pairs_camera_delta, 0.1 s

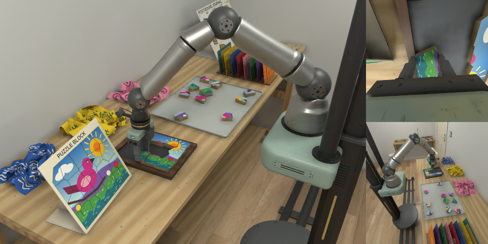R -147 113 1345, -1 85 53, 41 -48 77, 51. Base. Camera 1651, 1 -85 -53

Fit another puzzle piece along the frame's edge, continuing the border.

position x=+1 y=+6 z=+2 grip=-4
